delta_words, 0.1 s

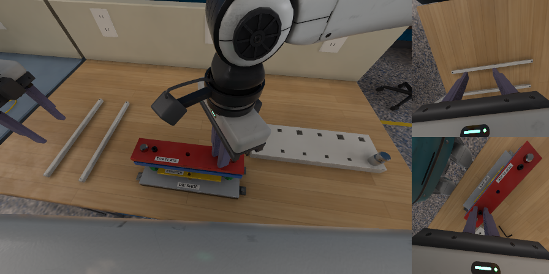R 32 314 158, -1 100 0, -39 0 92, 18. L -449 361 276, 0 100 0, 14 0 99, 73. Camera 449, 0 83 56, 100 0 0

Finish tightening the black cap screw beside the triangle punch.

R right 1 down 1 near 2 ccw 18 close 18 L right 0
